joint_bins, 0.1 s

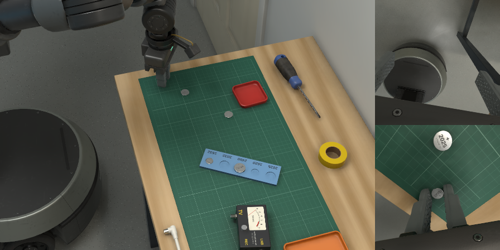R joints -52 143 41 116 -56 17 14, 480 -317 12, 0 0 -100, -54 -84 0, 18. L joints 127 -19 -130 76 -44 45 -168, 521 -83 65, 0 0 -100, 0 -100 0, 110. Torso joints 569. Camera 286 -1301 1054, 16 61 -77, 96 -26 -1

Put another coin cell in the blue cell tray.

128 128 128 128 128 128 128 38 128 128 128 128 128 128 128 255 128
